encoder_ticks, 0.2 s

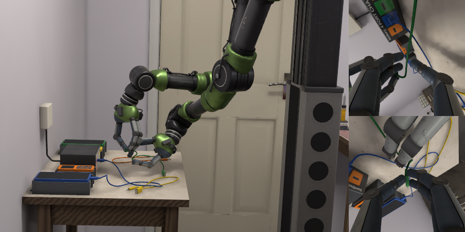R joints -22 0 96 -13 -70 -121, 480 -34 926, -9 35 -93, -85 46 25, 2, tips 0 -10 144, 12 9 146, -12 9 147. L joints -61 19 46 -37 -87 76, 461 -62 884, 87 39 -29, -44 38 -81, 13, tips 0 15 145, 12 -14 147, -12 -14 147. Torso joints 788. Base. Camera 393 1727 1347, -4 -98 -17, -100 3 3
1800,2053,3136,1904,1252,667,2,0,-10,144,12,9,146,-12,9,147,1349,2265,2569,1631,1058,2918,13,0,15,145,12,-14,147,-12,-14,147,788,0,0,2048

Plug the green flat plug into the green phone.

1800,2053,3136,1904,1252,667,0,0,-3,142,12,2,143,-12,2,144,1349,2265,2569,1631,1058,2918,3,0,11,145,12,-10,147,-12,-10,147,788,0,0,2048
